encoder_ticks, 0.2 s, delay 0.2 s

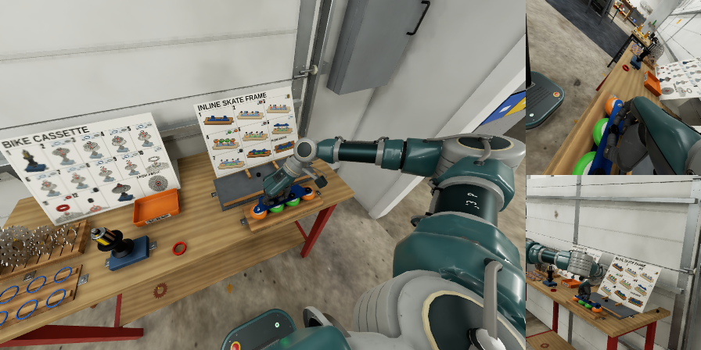R joints 89 71 -108 108 119 -53 -69, 426 -207 48, 0 -1 -100, 0 100 -1, 6, tips 17 32 106, 18 62 108, 6 44 65, -10 41 58, -21 41 52. Torso joints 706. Base. Head -23 48. Camera 125 -35 576, 62 -26 -74, -39 -92 0
3058,2856,819,3281,3398,1447,1268,6,17,32,106,18,62,108,6,44,65,-10,41,58,-21,41,52,706,0,0,2048,1790,2592

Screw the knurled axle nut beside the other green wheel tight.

3070,2946,782,3430,3034,1641,1885,0,18,42,101,20,49,101,6,45,64,-11,42,57,-21,41,51,706,0,0,2048,1791,2592
